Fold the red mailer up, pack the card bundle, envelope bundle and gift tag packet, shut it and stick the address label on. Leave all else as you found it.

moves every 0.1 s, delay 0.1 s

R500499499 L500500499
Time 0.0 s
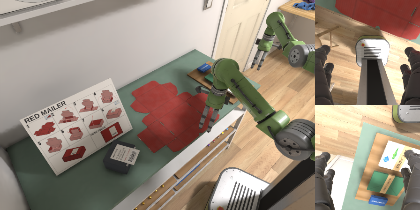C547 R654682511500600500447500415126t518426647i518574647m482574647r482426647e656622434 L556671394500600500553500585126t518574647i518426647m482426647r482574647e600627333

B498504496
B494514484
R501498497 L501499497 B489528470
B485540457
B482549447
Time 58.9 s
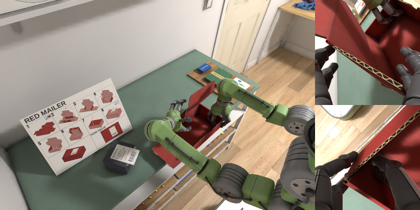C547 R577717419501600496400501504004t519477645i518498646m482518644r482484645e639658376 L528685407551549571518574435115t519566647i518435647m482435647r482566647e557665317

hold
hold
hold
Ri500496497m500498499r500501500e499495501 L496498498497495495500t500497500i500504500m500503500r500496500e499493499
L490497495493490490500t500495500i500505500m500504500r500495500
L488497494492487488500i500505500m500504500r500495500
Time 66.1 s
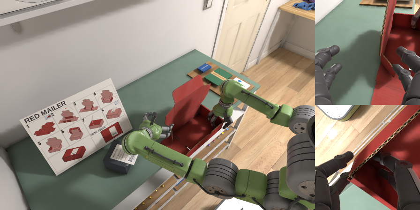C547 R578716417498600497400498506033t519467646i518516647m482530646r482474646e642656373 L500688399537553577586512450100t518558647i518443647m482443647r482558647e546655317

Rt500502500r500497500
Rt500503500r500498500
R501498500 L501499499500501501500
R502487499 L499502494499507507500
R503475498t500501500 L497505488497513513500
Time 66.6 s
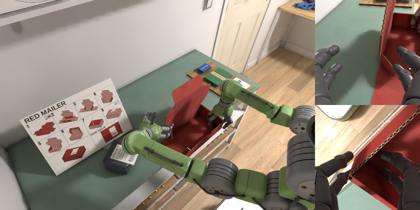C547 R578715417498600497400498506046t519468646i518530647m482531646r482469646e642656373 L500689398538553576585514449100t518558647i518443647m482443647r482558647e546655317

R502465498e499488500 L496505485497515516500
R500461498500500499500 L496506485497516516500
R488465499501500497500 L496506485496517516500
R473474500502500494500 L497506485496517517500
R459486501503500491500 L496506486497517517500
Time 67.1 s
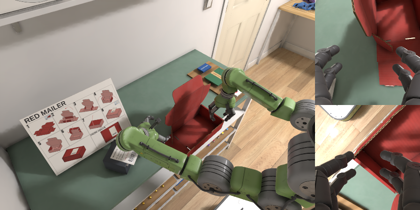C547 R575698417500600499400500506046t519469646i518531647m482531646r482469646e640649374 L497692390540569561559532426100t518558647i518443647m482443647r482558647e541652318

R454499500503500490500 L496507487497517516500
R467519499503500494500 L497506488496516515500
R483537499502500498500 L498504489495517515500
R496547499 L500502490495518515500
R502545500 L502501492495517515500
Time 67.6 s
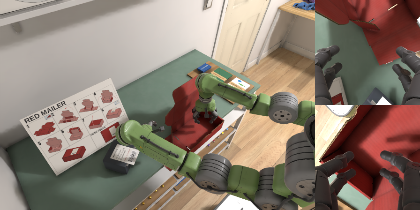C547 R558707417513599502401513507046t519469646i518531647m482531646r482469646e620645381 L494697383534583544521539410100t518558647i518443647m482443647r482558647e541653320

R503536500 L502502494494517515500
R502525500 L500503496493518514500
R501518500 L500503497493518513500
R501514500 L501502497493518513500
R504513499500500499500i500504502m500501501 L502501498493518513500
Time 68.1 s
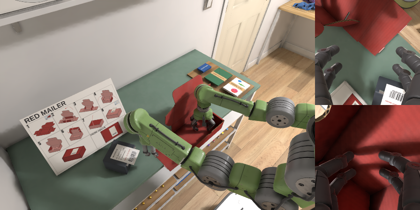C547 R557720417511599503401511507041t519469646i518526645m482529645r482469646e619652381 L493699379522594525480529407100t518558647i518443647m482443647r482558647e543654323

Ri500507503m500503502 L502501500493518514500
Ri500508503m500504502 L502502501493518514500
Ri500510503m500505502 L502502500492517513500
Ri500511504m500506503 L502502499492517513500
Ri500512504 L502501499493518513500
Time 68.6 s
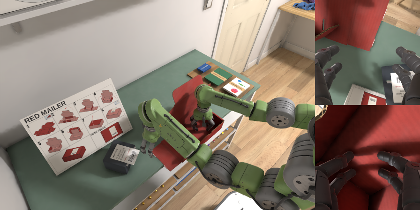C547 R557720417510599503401510507040t519469646i518525644m482528645r482469646e619652381 L494700378502600508444507417100t518558647i518442647m482443647r482558647e548658326

Ri500514504m500507503 L502502499493518513500
Ri500515504 L502502499493516512500
Ri500516504m500508503 L501501500495510507500
Ri500517504e499513500 Le502506501
Ri500517504m500508503 L500500501500500501500
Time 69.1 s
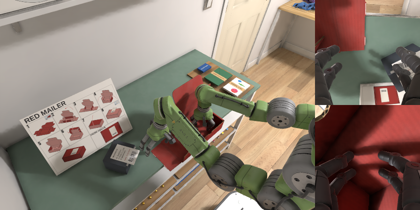C547 R557720417510599503401510506041t519469646i518526645m482529646r482469646e619653381 L494700377484599499425487435100t518558647i518442647m482443647r482558647e554664326

Ri500518504m500508502
Ri500519504m500509502
Ri500520504
Ri500521504
Ri500521504m500510503 L499501501
Ri500522504 L498501502
Ri500523503
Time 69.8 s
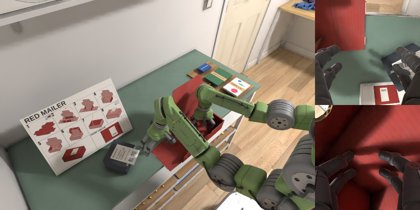C547 R557720417510599503401510506042t519469646i518527646m482530647r482469646e620655381 L494701377484599499425487435100t518558647i518442647m482443647r482558647e555664327

Ri500523503m500510502
Ri500524503
Ri500525503m500510502
L502502503
Ri500526503 L509506509500500499500
Ri500527503m500511502 L513513514501501498500
L513526515503501497500
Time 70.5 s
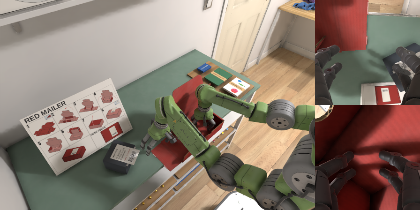C547 R558720417510599503401510506043t519469646i518528646m482530647r482469646e620655381 L495702379484599499425487435100t518558647i518442647m482443647r482558647e555664327

Ri500528502 L514531513504500495500
L519524512506500492500
Ri500529502 L525514512506500492500
Rm500511501 L528506512503500495500
L529502514
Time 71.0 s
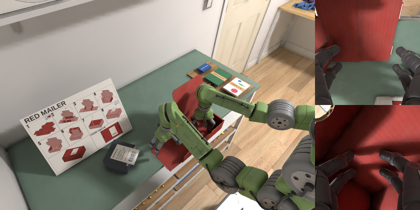C547 R558720417510599503401510506043t519469646i518528646m482531647r482469646e620655381 L506713386494600507424500435100t518558647i518443647m482443647r482558647e559668326

Ri500530502 L526501519
Rm500510501 L520501522
Ri500530501m500509501 L512500522m500498499
L504501519
Ri500531501m500508501 L497501516
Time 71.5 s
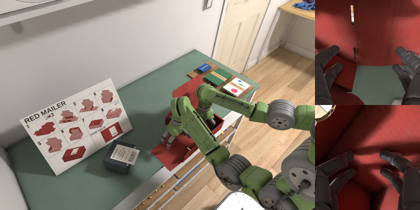C547 R558720417510600502401510506044t519469646i518529646m482532647r482469646e620655381 L519714395496600507424502435100t518558647i518443647m482443647r482558647e562667328

L494501506m500498499
L495500490499500498500
Rm500507501 L495499473498500497500m500498500
Re497502500 L494499460496500497500m500499500e503508481
Ri500531501 L491499454493500496500
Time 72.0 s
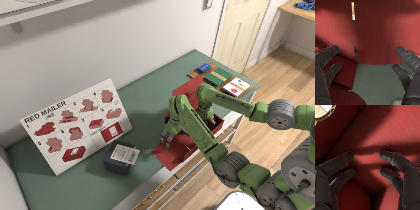C547 R558720417510600502401510506044t519469646i518529646m482532646r482469646e620655381 L518713394498600506424502435100t518558647i518443647m482441646r482558647e561667328

L485498454490500496500m500501501
Ri500531501m500506501 L479496456487499497500
Re497504500 L476495458485499497500e489482499
Rm500505501 L480495458485499497500m500501500
Rm500505502 L493497457486500496500
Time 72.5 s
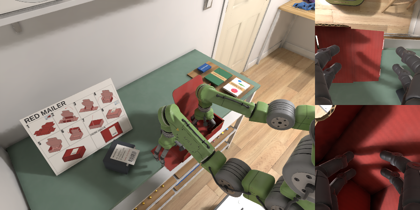C547 R558720417510599502401510506045t519469646i518530646m482533646r482469646e620655381 L509711369504599488425495434100t518558647i518443647m482441647r482558647e559664323

Rm500505502 L508501456487500495500
Rm500505502 L520502458489499494500
Ri500532501m500505502 L528504462491498493500
L532505467492499492500
L531507478495500492500
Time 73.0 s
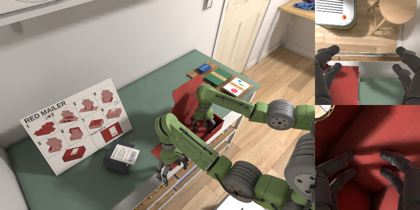C547 R558720417510599502401510506045t519469646i518530646m482532647r482469646e620655381 L515710345513594469425489435100t518558647i518443647m482442647r482558647e564657315

Ri500530501 L527511500501500493500
Ri500528501 L519512518505500495500
Ri500527502m500504502 L504507525507500499500
L492502525507500502500
Ri500526502 L486499522507500503500
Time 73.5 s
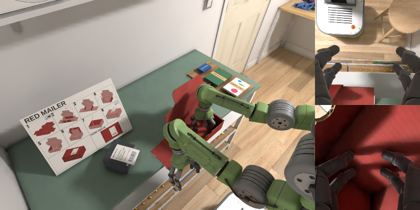C547 R558720417510600503401509506047t519469646i518532646m482532647r482469646e620655381 L527714346521594471424497435100t518558647i518443647m482442647r482558647e569656311

Rm500504501 L485497519506500504500
Ri500525502 L487496518506500505500
L489496518506500505500
Rm500504501 L491496520508500505500
Ri500524503 L493497524509500506500
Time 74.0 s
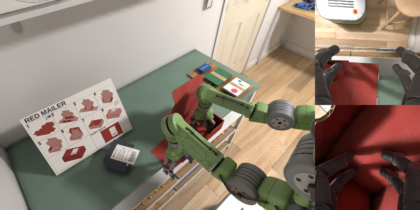C547 R558720417509600503401509506047t519469646i518532646m482531647r482469646e620655381 L520713357513598482424499435100t518558647i518443647m482442647r482558647e566659315

L497500529510500506500
Ri500523503 L502502530510500506500
L505502527507499504500
Ri500523503 L509503524504499503500
L514504525503500502500m500499499
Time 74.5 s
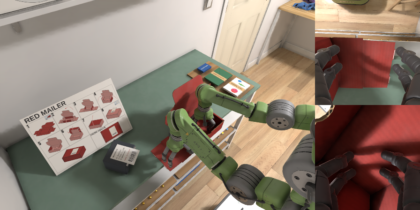C547 R558720417509600502401509506047t519469646i518532646m482531647r482469646e620655381 L520713372504600498424502435100t518558647i518443647m482443647r482558647e567663316

L519503524
R504514499i500522503m500504500 L523502521
L523501514i500496499
L519501504i500496499m500500501
L512500499
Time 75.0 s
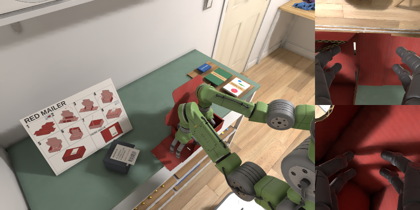C547 R557720417509600502401509506046t519469646i518531646m482531647r482469646e620655381 L530714382501600501424502435099t518558647i518444647m482442646r482558647e570663318

L505501498i500497500
L502501499
Ri500522503
Li500496499
L496501499i500495499
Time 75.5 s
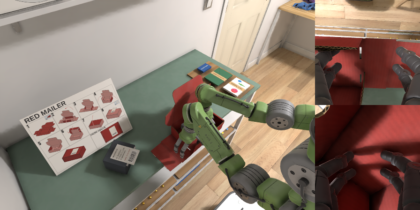C547 R557720417509600502401509506046t519469646i518531646m482532647r482469646e620655381 L533713382502600501424502434099t518558647i518443647m482442647r482558647e571663316

L484500495
Ri500522503m500502500 L471499489
Ri500521503 L462498482
Rm500501500 L460496473
L466494463501500500500i500502500
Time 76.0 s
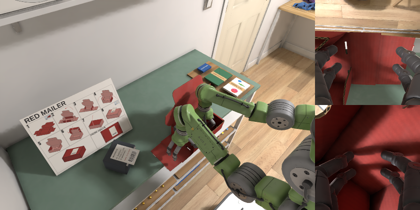C547 R557720417509600502401509506046t519469646i518531646m482533646r482469646e620655381 L523713377502600501424502435103t518558647i518439646m482442647r482558647e568663317

Rm500500501 L472495457502500499500i500503501
L475499455504500497500
Rm500499501 L475504454507500494500i500502500
L475512455511500490500
Ri500521503 L477518459514499487500
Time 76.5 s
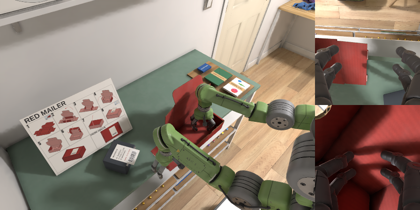C547 R557720417509600502401509506046t519469646i518531646m482533647r482469646e620655381 L507712355508599509424512436101t518558647i518442647m482442647r482558647e565663309

Rm500498500 L481523467517498486500
L487528477518498486500
Ri500521503m500498500 L494532490518497487500
Rm500498500 L498535500518496488500
L501537504518496488500
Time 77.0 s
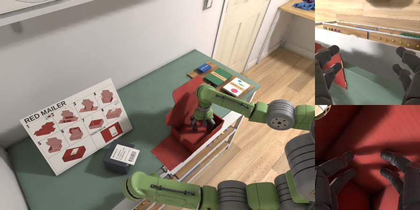C547 R557720417509600502401509506045t519469646i518531646m482532647r482469646e620655381 L499725340533585540435551444100t518558647i518442646m482442647r482558647e553665304

Rm500497500 L504538507518496487500
L509539510517496486500
L515533514514496488500
L520519520508497493500
L522504521503499498500
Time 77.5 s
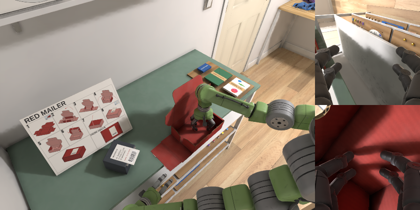C547 R557720417509600502401509506045t519469646i518530646m482530647r482469646e620655381 L503743345548556567456582463100t518558647i518442646m482442647r482558647e538668301

L518489517
L511477510499500501500
L504470504498500502500e522501500
L501467502497501503500m500500499
Rm500501500 L501466503497501505500
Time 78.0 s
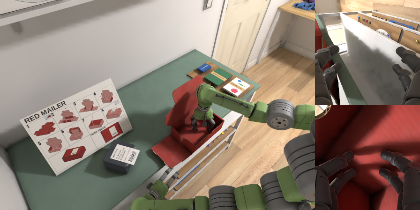C547 R557720417509600502401509506046t519469646i518531646m482530647r482469646e620655381 L510736351547556568457582463100t518558647i518442646m482442647r482558647e550670302

L502466505496502507500
L504466507495502508500m500498499
L506467509495502508500m500497500
Rm500501500 L509469511496503508500
L511470515496503508500m500496500
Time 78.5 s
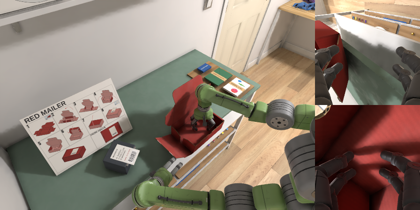C547 R557720417509600502401509506046t519469646i518531646m482530647r482469646e620655381 L512718354540568562445571457100t518558647i518442646m482444647r482558647e562666303

L510472519495503509500
Rm500501500 L508475522494504510500
L507478526494504509500m500498499
L507481529494502508500
L510484530494498507500
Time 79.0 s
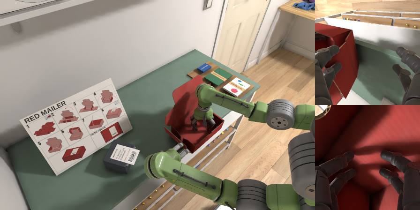C547 R557720417509600502401509506046t519469646i518531646m482531647r482469646e620655381 L516704363530580552430555455100t518558647i518442646m482442647r482558647e569663304

L512486528493495505500
L514488523493493502500
L513491516494493501500i500499500m500500501
L507496508497496500500m500501501
Li500498500
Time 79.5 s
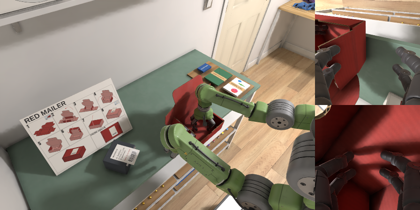C547 R557720417509600502401509506046t519469646i518531646m482531647r482469646e620655381 L523696376518588543430542442099t518558647i518444647m482440646r482558647e572661306

Li500497500m500502500
Lm500501500
hold
hold
L500501502i500497500
Ri500520504
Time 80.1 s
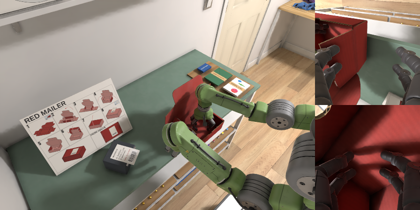C547 R557720417509600502401509506046t519469646i518531646m482531647r482469646e620655381 L523696376518589543431543441100t518558647i518443647m482442647r482558647e572661306

hold
L500501501
Li500499499
Lt500498500m500501500r500499500
Ri500521503 L506501507498501499500t500495500i500504500m500504500r500496500
L514501514497502498500i500505500
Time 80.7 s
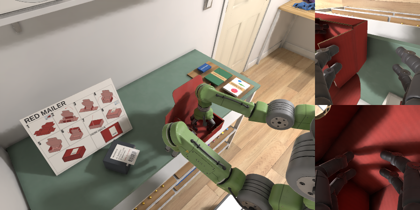C547 R557720417509600502401509506045t519469646i518530646m482531647r482469646e620655381 L523696376518588543431543441100t518558647i518442646m482442647r482558647e572661306

L516502516497502498500i500506500m500505500r500496500
L514503514497501498500i500505500m500505500r500496500
Ri500522503 L512505513497501499500t500499500i500505500m500505500r500496500
L511507512497501499500t500498500i500505500m500505500r500495500
L511508511497501499500t500497500i500505500m500505500r500495500
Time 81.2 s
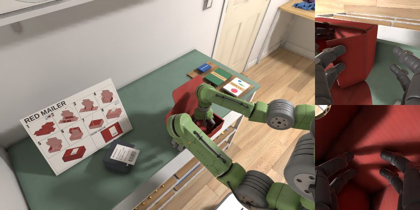C547 R557720417509600502401509506045t519469646i518531646m482531647r482469646e620655381 L531698383522590537431541441083t518553647i518454646m482449647r482552647e571660309

L510509511498501500500t500496500i500505500m500505500r500495500
L510511510498501501500t500496500i500505501m500505500r500495500
Ri500522503 L508512508498500502500t500496500i500505501m500505500r500495500
L507512507497500501500t500496500i500505501m500505500r500495500
L506513507497500501500t500496500i500505500m500505500r500495500
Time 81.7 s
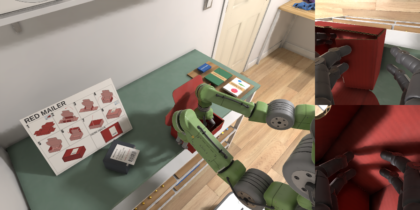C547 R557720417509600502401509506046t519469646i518531646m482531647r482469646e620655381 L536702387522592533430538440068t518548647i518464646m482456647r482545647e571661311

Ri500522503 L504514506497500502500t500495500i500505500m500505500r500495500
L503513504497501503500t500495500i500505500m500505500r500495500
L502512502496500505500t500495500i500505500m500505500r500495500
L501510502494500507500t500495500i500499500m500505500r500495500
L500509501493500508500t500495500i500498500m500505500r500495500
